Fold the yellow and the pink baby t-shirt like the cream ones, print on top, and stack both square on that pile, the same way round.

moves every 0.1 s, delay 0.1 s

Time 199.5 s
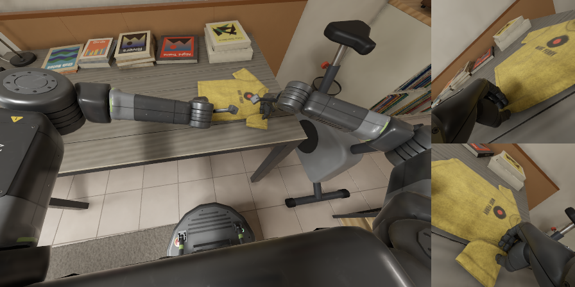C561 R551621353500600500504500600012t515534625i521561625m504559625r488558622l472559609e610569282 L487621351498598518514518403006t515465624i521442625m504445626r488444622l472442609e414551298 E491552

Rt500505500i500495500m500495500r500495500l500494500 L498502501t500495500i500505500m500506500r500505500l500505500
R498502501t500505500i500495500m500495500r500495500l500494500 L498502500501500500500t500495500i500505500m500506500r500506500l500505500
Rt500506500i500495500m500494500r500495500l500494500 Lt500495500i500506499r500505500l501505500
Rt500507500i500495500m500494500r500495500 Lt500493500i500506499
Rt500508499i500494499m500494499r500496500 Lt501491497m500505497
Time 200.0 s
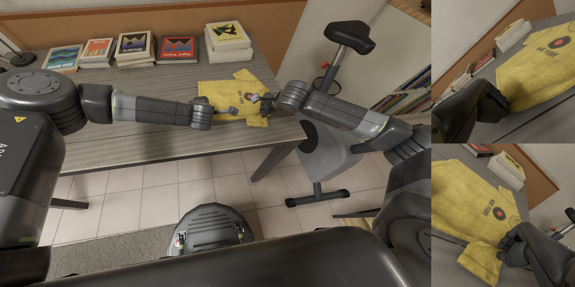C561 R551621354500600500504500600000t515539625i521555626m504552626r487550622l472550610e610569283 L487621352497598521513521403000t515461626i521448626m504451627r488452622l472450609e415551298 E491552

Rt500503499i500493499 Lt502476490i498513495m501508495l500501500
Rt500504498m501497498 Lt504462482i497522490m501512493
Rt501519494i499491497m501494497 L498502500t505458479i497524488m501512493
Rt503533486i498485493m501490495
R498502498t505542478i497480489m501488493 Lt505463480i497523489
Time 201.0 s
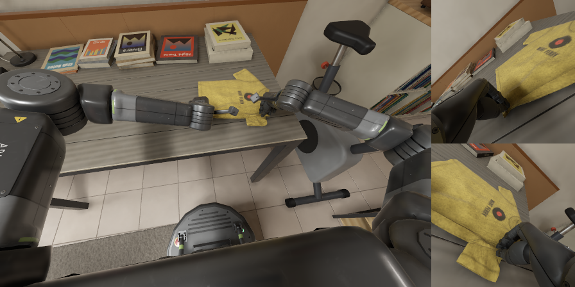C561 R551621354500600500504500600000t517542625i523554626m505550626r487547622l472549610e610569282 L487621352497598520513521403000t514451623i522451625m505452626r488453622l472451609e414552298 E491552

hold
R498502499
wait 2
R498497498501500500500 L498496498
R498492498502500500500 L498491497
R498487498502500500500 L499487497
R499487498502500500500 L499488497
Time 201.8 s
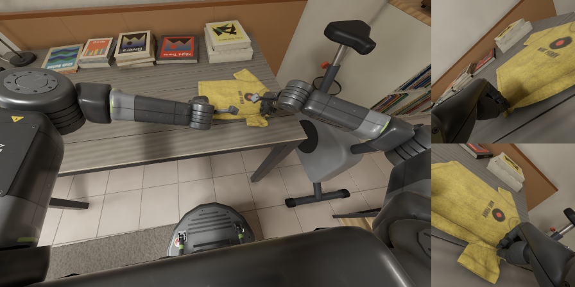C561 R551619354500600502504498600000t516543625i522554627m503549626r487547622l472549610e610568282 L487619351497598520513521403000t514451623i522451625m505452626r488453622l472451609e414550298 E491552

R498492498 L499492498
R498497498
hold
Lt501506501i499499500m499498499r500496500l500496500
hold
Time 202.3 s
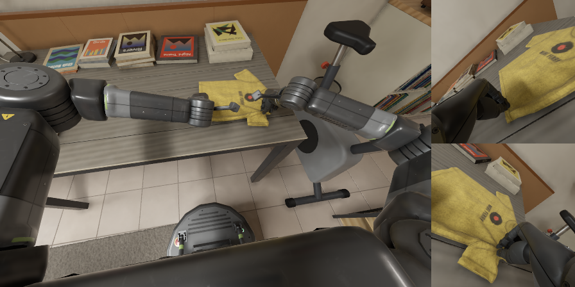C561 R551616353500600504504496600000t516543625i522554627m503549626r487547622l472549610e611567281 L487616351497598520513521403000t514451623i522451625m505452626r488453622l472451609e413549298 E491552

Lt501505501
Lt502492496i499508497m499502499
Lt502490495
Lt501497498i500505498m499500500
Lt501503500i500502499m500498500
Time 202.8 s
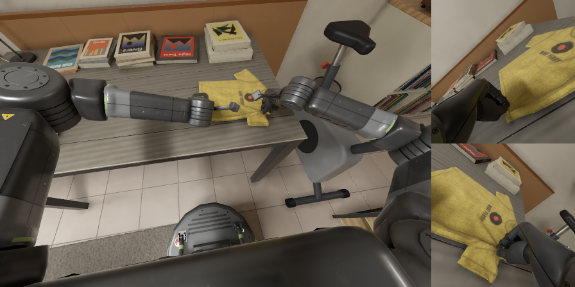C561 R551616353500600504504496600000t516543625i522554627m503549626r487547622l472549610e611567281 L487616351497598520513521403000t513452622i522448626m503451625r488449622l472447609e413549298 E491552

Li500501500m500498501
Lt501501500m500499501
Lt500503500i501500500m499497501r500498500l500498500
L500500500498500499500t500513502i502490502m498487502r499489501l500492501
L501499500496500499500t500524501i501481502m498480501r500484500l499481500e523496506
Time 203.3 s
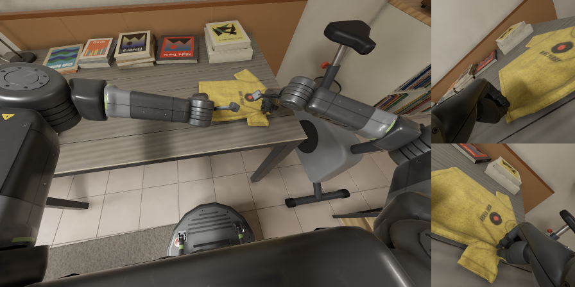C561 R551616354500600504504496600000t516543625i522554627m503549626r487547622l472549610e611567281 L487616351497598520513520403000t513456622i523449626m502448626r488448622l472446609e413549298 E491552

L501499501495500499500t501524501i500476501m500483500r500482500l499481500
L501499501495500499500m500488499l500486499
L500500500495500499500i498491498m500493499r500495499l501492499
L500501500495500499500t501502500i499496498m502496499r500495499
L500502500495500499500
